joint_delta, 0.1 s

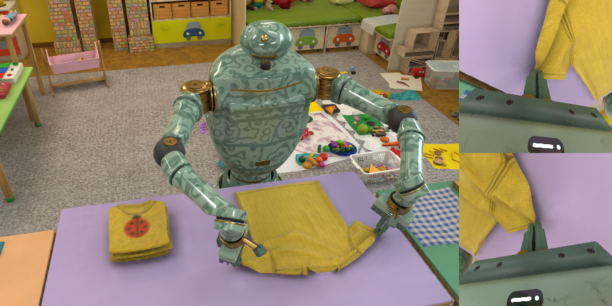R joints 103 29 -98 59 138 -104 6, 627 -222 769, -21 14 -97, 79 -56 -26, 3. L joints 103 33 -99 64 137 -103 5, 614 236 767, -22 -15 -97, -80 -53 26, 3. Torso joints 169. Base. Camera 1423 -425 1683, -81 19 -55, 23 97 -1

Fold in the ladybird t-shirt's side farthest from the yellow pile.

R494504501507493507499497 L500500500500500500499497
